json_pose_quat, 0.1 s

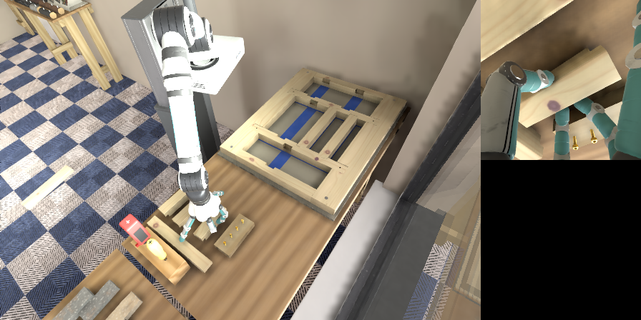R 311 -547 38, 0 0 -100, 97 -24 0, 35, tips 0 -27 145, 105 -34 136, 13 22 145, -13 21 145, -108 -35 134. Base. Camera 663 -887 900, -32 55 -77, 92 37 -11
{"arm": {"position": [0.311, -0.547, 0.038], "rotation": [0.001, 0.787, 0.617, 0.001], "gripper": 0.035, "thumb": [0.000, -0.027, 0.145], "index": [0.105, -0.034, 0.136], "middle": [0.013, 0.022, 0.145], "ring": [-0.013, 0.021, 0.145], "little": [-0.108, -0.035, 0.134]}, "base": [0.000, 0.000, 0.000]}

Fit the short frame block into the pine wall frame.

{"arm": {"gripper": 0.020, "thumb": [0.000, -0.005, 0.133], "index": [0.099, -0.032, 0.141], "middle": [0.005, 0.005, 0.137], "ring": [-0.006, 0.005, 0.137], "little": [-0.103, -0.033, 0.138]}}
